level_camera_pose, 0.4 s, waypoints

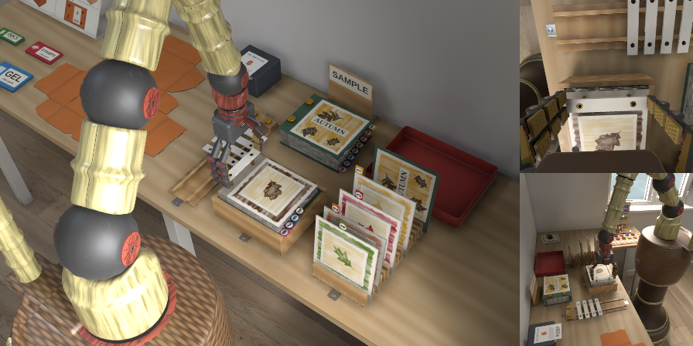R -137 1177 1072, 0 100 0, 63 0 78, 119. Base. Camera 2075, -6 75 66, 100 8 0
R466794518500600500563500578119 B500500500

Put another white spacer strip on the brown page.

R466796518500600500563500577109
